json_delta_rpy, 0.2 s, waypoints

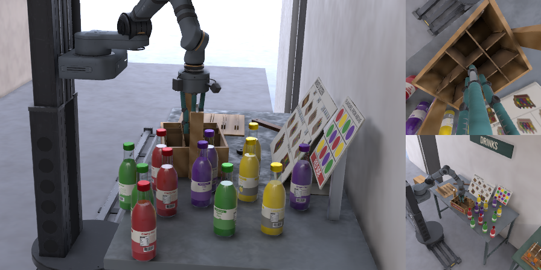R 467 -313 101, 0 -1 -100, -17 99 -1, 28. Base. Camera 621 -2045 660, -7 95 -31, 100 8 3

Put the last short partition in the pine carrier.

{"arm": {"position": {"x": -0.9, "y": 3.5, "z": 47.0}, "rotation": {"roll": 0.1, "pitch": 0.2, "yaw": 0.0}}}
